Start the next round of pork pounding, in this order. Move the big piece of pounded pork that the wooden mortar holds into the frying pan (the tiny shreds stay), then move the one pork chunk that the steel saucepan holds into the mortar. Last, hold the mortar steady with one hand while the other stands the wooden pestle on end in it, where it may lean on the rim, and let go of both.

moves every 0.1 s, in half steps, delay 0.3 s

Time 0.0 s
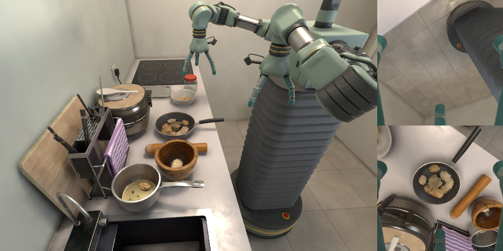C537 R512589482500600500507500400142t500418647i571541647m429541647e542538546 L570583405500600500493500600142t500582647i571459647m429459647e583545339

R503498503 L503498503
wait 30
Lt500501498i499501499m501501499
Lt500492503i489506504m511506504
Lt500477507i484509505m516509505
Lt500477506i484509504m516509504
Lt500483504i484509503m516509503
Lt500490501i484509502m516509502
Lt500492500i486508501m514508501
Lt500494499i490506499m510506499
Lt500493499i493504499m507504499
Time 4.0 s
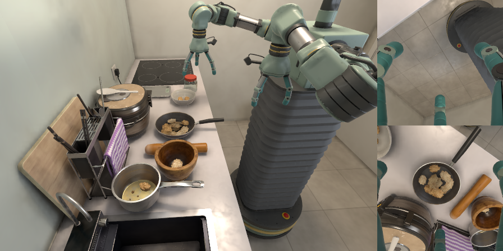C537 R512589482500600500507500400142t500418647i571541647m429541647e542538546 L570583405500600500493500600104t500558653i552470651m448470651e583545339

Lt500492498i495503498m505503498
Lt500491497i495503498m505503498
Lt500491497i495503498m505503498
Lt500490496i495503497m505503497
Li496503498m504503498
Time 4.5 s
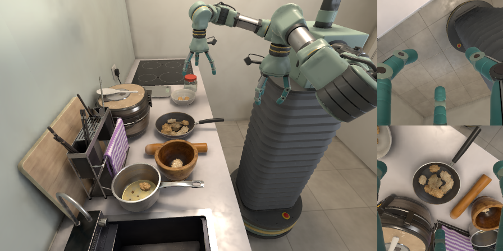C537 R512589482500600500507500400142t500418647i571541647m429541647e542538546 L570583405500600500493500600071t500546652i536479651m464479651e583545339

Li496502498m504502498
L505496504t500498499
L505494504
hold
hold
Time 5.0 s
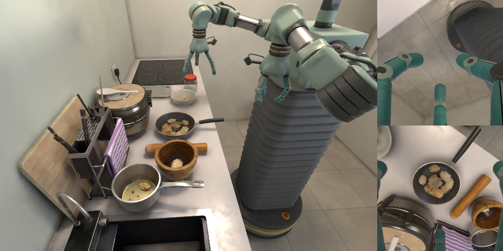C537 R512589482500600500507500400142t500418647i571541647m429541647e542538546 L570583405500600500493500600051t500533647i529483648m471483648e583545339

hold
L482508500
L457518496500502500500
L425532490
L403542485500504500500
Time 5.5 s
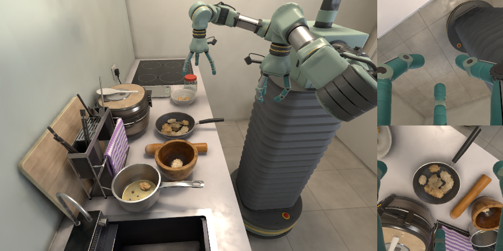C537 R512589482500600500507500400142t500418647i571541647m429541647e542538546 L570583405500600500493500600048t500532646i528484647m472484647e583545340

L389550483499504502500
L383552481499506502500
L383554481
L383554481500504503500
L385556482500506503500
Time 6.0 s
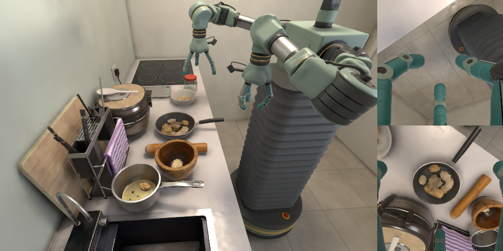C537 R512589482500600500507500400142t500418647i571541647m429541647e542538546 L554590402501600501495499600048t500532646i528484647m472484647e581548340

L385556482
L385558482499506502500
L385558482
L386560484499504504500
L388560482499504504500
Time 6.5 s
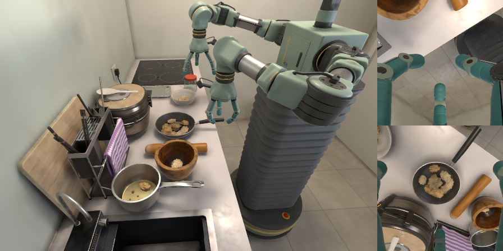C537 R512589482500600500507500400142t500418647i571541647m429541647e542538546 L527603398501600501499499600048t500532646i528484647m472484647e574553346

L389558483500506503500
L396554484
L415546490499504502500
L438534493
L466518498
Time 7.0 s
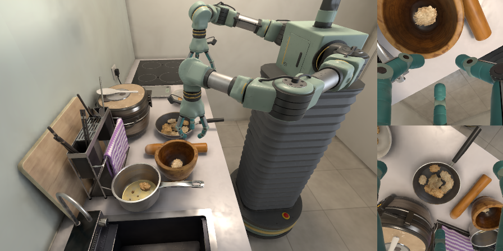C537 R512589482500600500507500400142t500418647i571541647m429541647e542538546 L499618393501600500503500600048t500532646i528484647m472484647e560559362

hold
hold
L504496501500500503500
hold
hold
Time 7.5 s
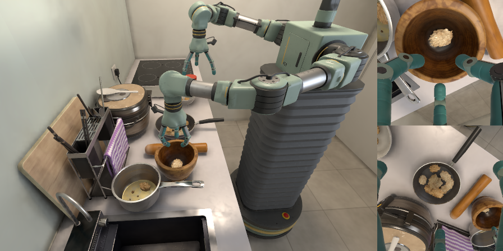C537 R512589482500600500507500400142t500418647i571541647m429541647e542538546 L488625392501600500504500600048t500532646i528484647m472484647e555562370

R502498501
L503500503t500502500i501500499m499500499
L502520504e492526516
L503544505t500501500
L506572508
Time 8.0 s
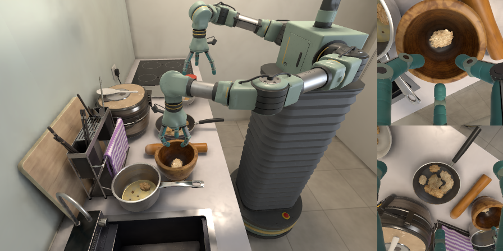C537 R512589482500600500507500400142t500418647i571541647m429541647e542538546 L488625392500600500504500600048t500532646i528484647m472484647e555562369

L506588508
L504596508
L502596507
L502584504
L503568503
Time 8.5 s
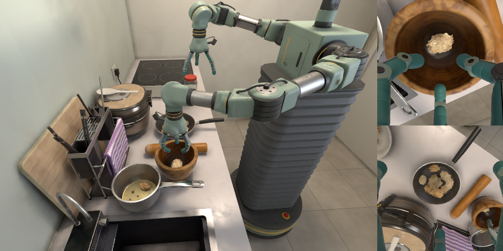C537 R512589482500600500507500400142t500418647i571541647m429541647e542537546 L488636392500600500504500600050t500534647i529484646m471484646e555570371

L503546503
L504530501
L503522503
L505520504
hold
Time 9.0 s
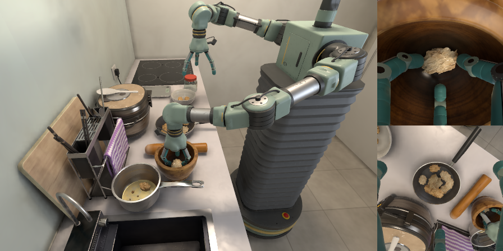C537 R512589482500600500507500400142t500418647i571541647m429541647e542537546 L488654393500600500504500600050t500533647i529484646m471484646e555580376

L505506507
Lt500503501i501499501
hold
Lt500504501
Lt500505501
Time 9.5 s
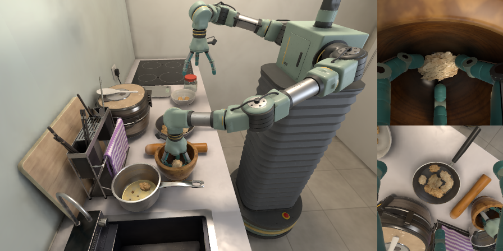C537 R512588482500600500507500400142t500418647i571541647m429541647e542537546 L487658393500600501503499600048t500531646i528484646m471484646e555582377

Lt500506501
hold
Lt500507501
Li502499500
Lt500507502
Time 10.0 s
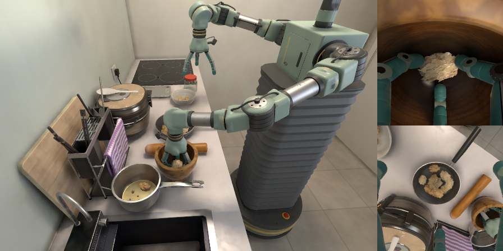C537 R512588482500600500507500400142t500418647i571541647m429541647e542537546 L488658393500600501503499600048t500531646i528483647m471484646e555582377

Lt500508502m500499501
hold
Lt500507502i501499501
Lt500503501i493504500m507504500
L505504507t500502501i490506500m511506500
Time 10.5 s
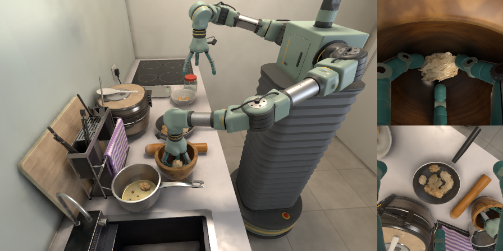C537 R512588482500600500507500400142t500418647i571541647m429541647e542537546 L488658393500600501503499600049t500531646i528484646m471484646e555582377

Li489506500m511506500
L503506505i489506500m511507500
Lt500497500i496502498m503502498
L503508505t500492499i493504496m507504496
Li493504496m507504496
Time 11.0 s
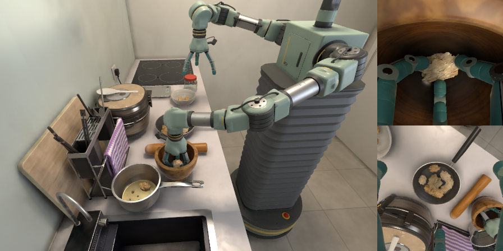C537 R512588482500600500507500400142t500418647i571541647m429541647e542537546 L487658393500600501504499600035t500531646i520488647m481489647e555582377

L505510504
Lt500496499i493504497m507504497
hold
Lm507504497
hold
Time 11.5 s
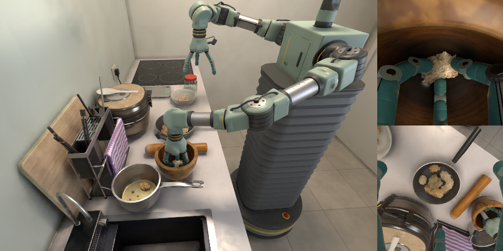C537 R512588482500600500507500400142t500418647i571541647m429541647e542537546 L487658393500600501504499600027t500525645i517490646m482490646e555583377

hold
hold
hold
hold
hold
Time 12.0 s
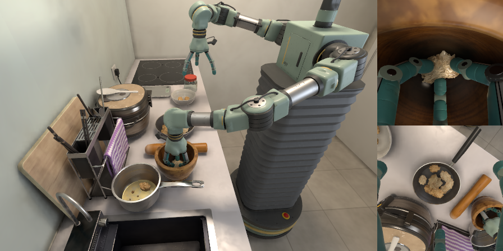C537 R512588482500600500507500400142t500418647i571541647m429541647e542538546 L487658393500600500504500600024t500524645i516491645m484491645e555583377

hold
L506496502t500496499i493504497m508504497
L506488502i492505497m508505497
L504480501t500496499m508505497
L504472501t500495499
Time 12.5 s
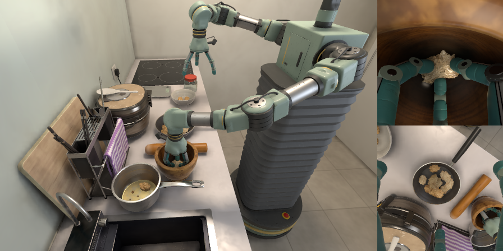C537 R512588482500600500507500400142t500418647i571541647m429541647e542537546 L487659393500600500504500600024t500523645i515491645m484491645e555583377

L504456501t500495499i493504497m507504497
L506438499t500496499m504502498
L504412498i497501499m503502499
L505412497t500501503i505497505m495497505
L506440499
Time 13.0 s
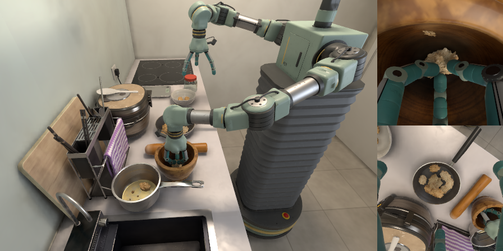C537 R512589482500600500507500400142t500418647i571541647m429541647e542537546 L488653393500600500504500600007t500518644i508496642m492496642e555578374

Lt500500502m496497503
L504494501t500496501
Lt500497499i496502498m504502498
Lt500497500i500499500m499500500
Lt500499500i501499500m499499500
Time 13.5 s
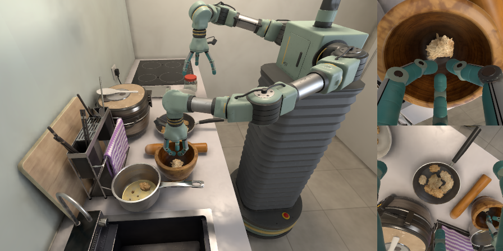C537 R512588482500600500507500400142t500418647i571541647m429541647e542537546 L488641393500600500504500600013t500517647i512494647m488493647e555572371

Lm498499501
hold
L504498501
hold
Lt500501500i501500500m499499500
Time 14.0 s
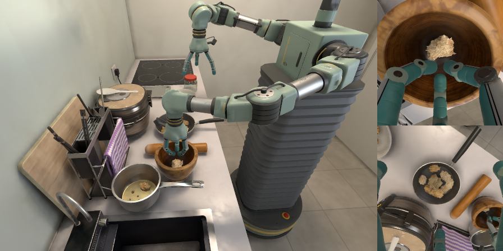C537 R512589482500600500507500400142t500418647i571541647m429541647e542537546 L488641393500600500504500600011t500514647i512493646m488493646e555572371

L503500503502502501500t500509500i508496500m492495500
L503504503504502501500t500516500i514492500m486492500
L503510503507504501500
L503512503509504502500
L505514504509506502500
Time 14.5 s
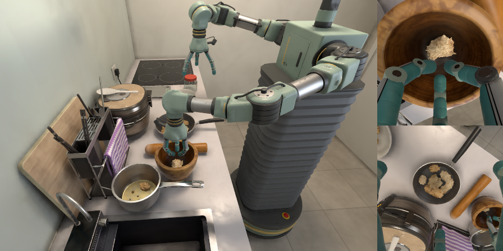C537 R512589482500600500507500400142t500418647i571541647m429541647e542537546 L488641393500600500504500600022t500520647i516491646m484491647e556572371

L503514503509506502500
L503512503509506502500
L503512503509504502500
L503512503509504502500
L503512503507504501500
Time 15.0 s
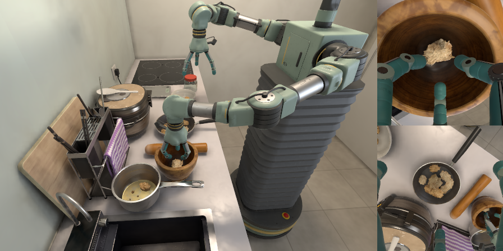C537 R512588482500600500507500400142t500418647i571541647m429541647e542537546 L488644393499600506508494599044t500530647i526485646m474485647e556575370

L502512504509506502500
L502512504509506502500
L503514503509506502500
L503512503507504501500
L503514503507504501500
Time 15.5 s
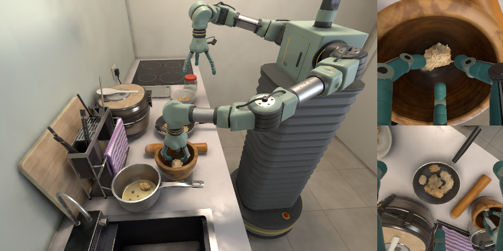C537 R512588482500600500507500400142t500418647i571541647m429541647e542537546 L488648394498599513512487599044t500530647i526485646m474485647e557577370

L503514505509506502500
L503516505
L503516503506504502500
L503518503
L504518501
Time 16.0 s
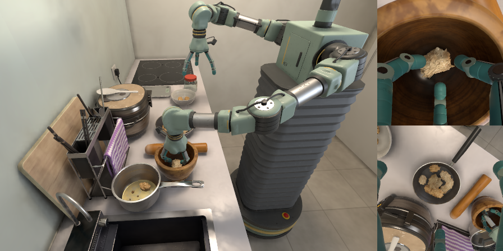C537 R512588482500600500507500400142t500418647i571541647m429541647e542537546 L487651394498598519516481597044t500530647i526485646m474485647e558580371

L506518502
L504518501
L504514501
hold
hold
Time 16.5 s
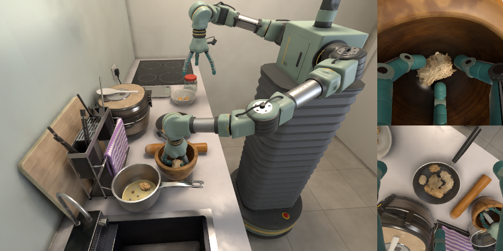C537 R512589482500600500507500400142t500418647i571541647m429541647e542537546 L487656395498598522518479596044t500530647i526485646m474485647e558583372

hold
Lt500502500
Lt500498500i498501500m503501500
L506504502497500500500t500489500i490505500m510506500
L504508501496500499500
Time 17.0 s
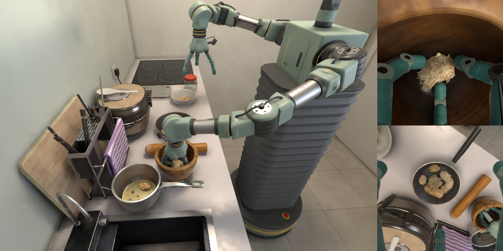C537 R512588482500600500507500400142t500418647i571541647m429541647e542537546 L487658394498597522518479596043t500529646i526485646m474485646e558584373

L504510501493500499500t500489500i490506500m510505500
L504510501493500499500t500498499i496502498m504501499
L504510501493500499500t500494497i491505496m509503497
L504512501493500499500t500490496i486507494m513506495
L503510500493500499500i486507494m513506495
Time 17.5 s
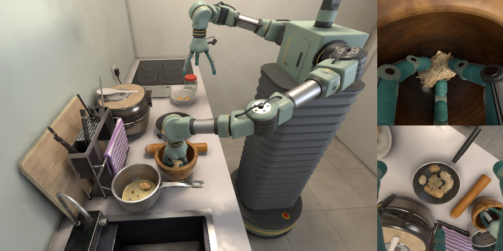C537 R512588482500600500507500400142t500418647i571541647m429541647e542537546 L487658394498598520517481597027t500520647i520489647m481491647e557584374

L506510499493500499500t500491497
hold
hold
hold
hold
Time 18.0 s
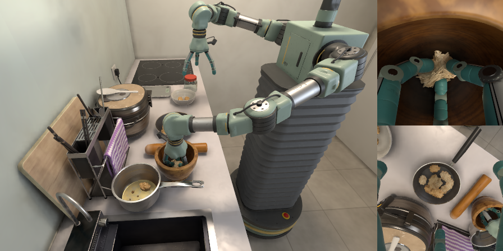C537 R512589483500600500507500400142t500418647i571541647m429541647e542538546 L487659394498599515517486597020t500518646i516492646m484492645e556584375

hold
hold
hold
L507500498
L507492498
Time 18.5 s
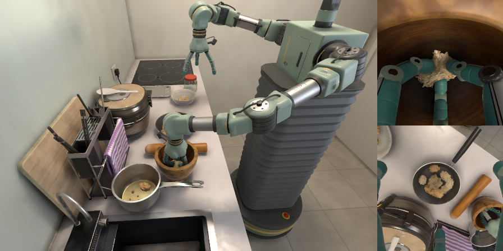C537 R512588483500600500507500400142t500418647i571541647m429541647e542538546 L487659394498599514517486598019t500518646i515492645m485492645e556584375

L506484499
L506474499
L504456501
L506438502
L505412504
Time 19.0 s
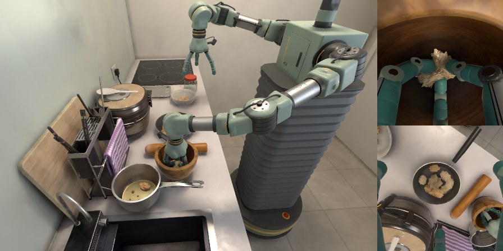C537 R512589482500600500507500400142t500418647i571541647m429541647e542538546 L487658394499599514517487598017t500517646i515492645m486493645e557583374

L505396504t500493497
L502400504
L503422503
L503454503
hold
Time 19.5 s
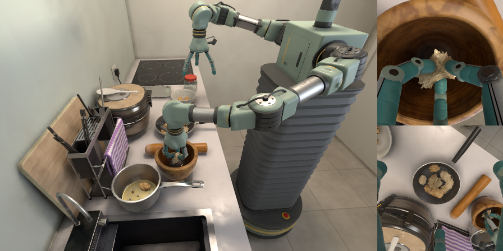C537 R512588482500600500507500400142t500418647i571541647m429541647e542537546 L488644394498599514517487598016t500516646i514492645m486493645e557575369

hold
hold
hold
hold
hold
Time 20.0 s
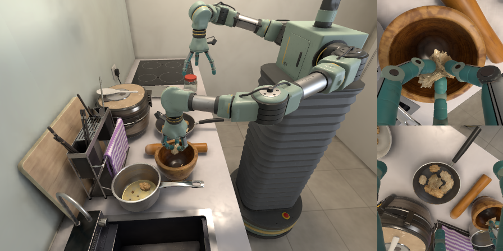C537 R512589482500600500507500400142t500418647i571541647m429541647e542537546 L487634394499599514517487598015t500515645i514493645m486493645e557569368

hold
hold
L504498501
L504514501
L504532501
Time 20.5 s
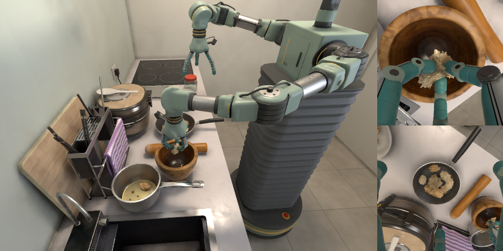C537 R512588482500600500507500400142t500418647i571541647m429541647e542537546 L487634394499599514517487598015t500515645i514493645m487493645e557569368

L504552501
L504562501
L503558500
L503548500
L503526500
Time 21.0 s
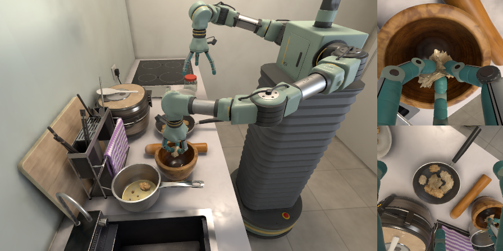C537 R512588482500600500507500400142t500418647i571541647m429541647e542537546 L488639394499599514517487598014t500515645i514493645m487493645e557572369

hold
hold
hold
hold
hold
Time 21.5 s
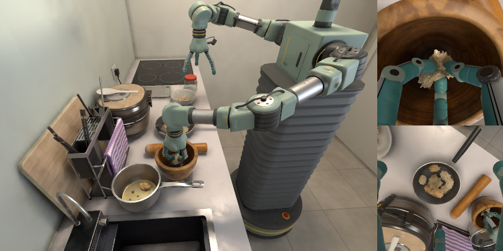C537 R512589482500600500507500400142t500418647i571541647m429541647e542537546 L487649394499599514517486598014t500515645i514493645m487493645e557577371

L504496501
hold
hold
hold
L504496501
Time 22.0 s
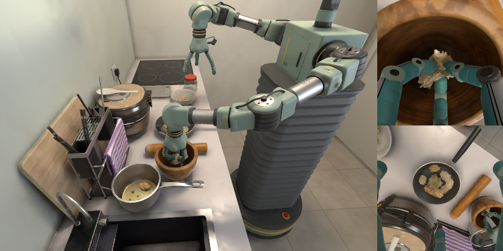C537 R512588482500600500507500400142t500418647i571541647m429541647e542537546 L487649394499599514517487598014t500515645i514493645m487493645e557577371

Lt500495498i492504497m507503497
Lt500497499i494503498m506502498
Li495502498m505502498
Lt500498499m504502498
Li496502498
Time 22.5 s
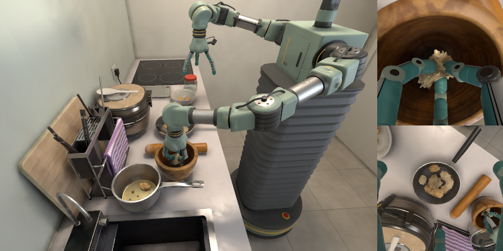C537 R512589482500600500507500400142t500418647i571541647m429541647e542537546 L488649393499599514517487598014t500514645i514493645m487493645e557577371

Lm504501499
Lt500498500i497501499m503501499
hold
hold
Lm504501499
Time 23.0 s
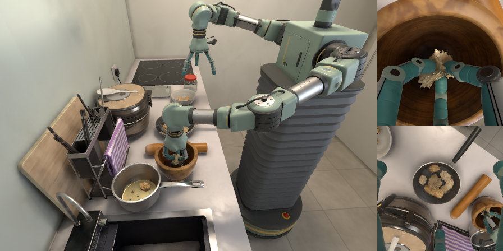C537 R512589482500600500507500400142t500418647i571541647m429541647e542537546 L488649393499599514517487598015t500515645i514493646m486493646e557577371

hold
hold
hold
L504510501
L504524501
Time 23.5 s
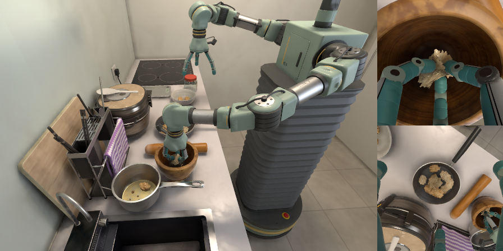C537 R512589482500600500507500400142t500418647i571541647m429541647e542537546 L488649393499599514517487598015t500515646i514492646m486493646e557577371

L506532502
L505530504
L504518501
hold
L504498501
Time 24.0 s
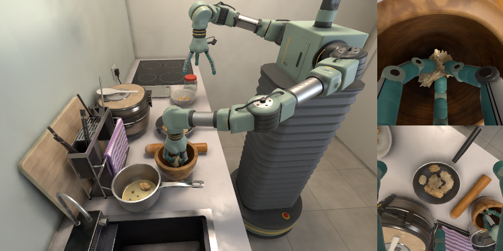C537 R512589482500600500507500400142t500418647i571541647m429541647e542537546 L488653393499599514517486598015t500515646i514492646m486493646e557580372

hold
hold
hold
Lm503501499
Lt500502500i499500500m500499500
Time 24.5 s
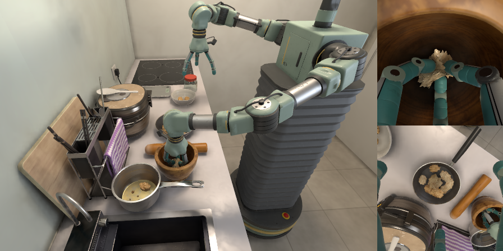C537 R512588482500600500507500400142t500418647i571541647m429541647e542537546 L488655393499599514517487598015t500515646i514492646m486493646e557581372

Lt500505500i503498500m497497500
Lt500506500i504497500m496497500
hold
hold
hold
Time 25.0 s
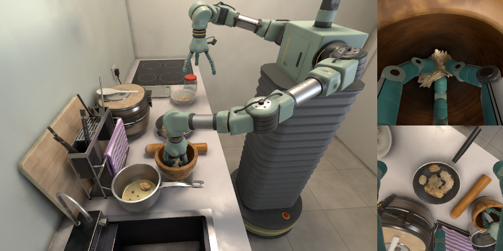C537 R512589482500600500507500400142t500418647i571541647m429541647e542537546 L488655393499599514517487598018t500517646i515492646m485492646e557581373

hold
hold
hold
hold
hold
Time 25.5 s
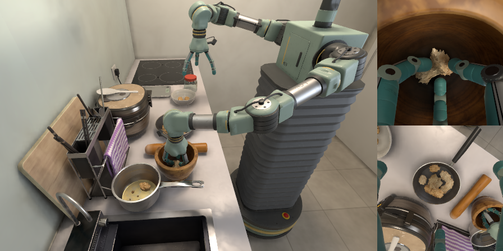C537 R512589482500600500507500400142t500418647i571541647m429541647e542537546 L488655393499599514517487598026t500521646i519489646m482490646e557581372

hold
hold
hold
hold
hold
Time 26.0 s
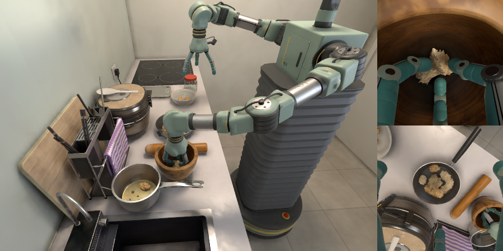C537 R512589482500600500507500400142t500418647i571541647m429541647e542537546 L488655393499599514517487598026t500521646i519489646m482490646e557581372

hold
L504498501t500503500i503498500m497498500
Lt500504500m496498500
L504504501m497498500
L503506503
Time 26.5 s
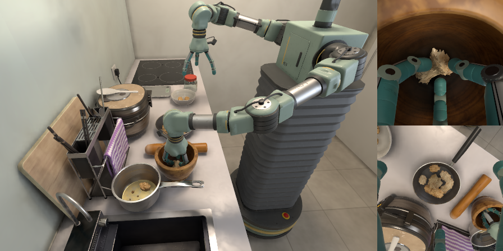C537 R512589482500600500507500400142t500418647i571541647m429541647e542537546 L488655393499599514517487598026t500521646i519489646m482490646e557581372

L503510503
L503512503
L503510503
L504508501
L504502501
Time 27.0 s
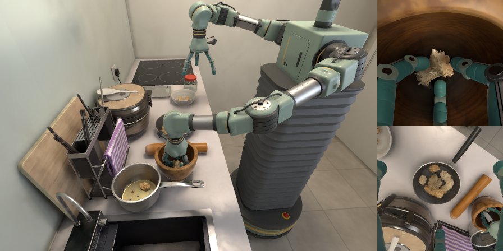C537 R512589482500600500507500400142t500418647i571541647m429541647e542537546 L488657393499599514517487598034t500525646i521488646m478488646e557582373

hold
hold
hold
Lm499499501
hold
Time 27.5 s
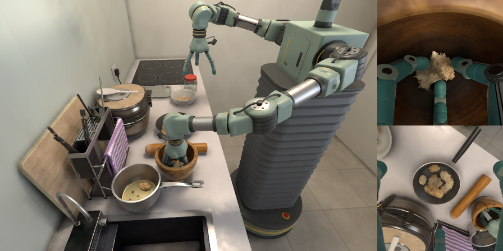C537 R512588482500600500507500400142t500418647i571541647m429541647e542537546 L488659393499599514517487598033t500525646i522488646m479488646e557583374

Lt500496500i496502500m503501501
Lt500489501i491505501m509505501
Lt500498499i496502499m504502499
Lt500495498i493504497m507504497
Lt500494498i491505496m508504497
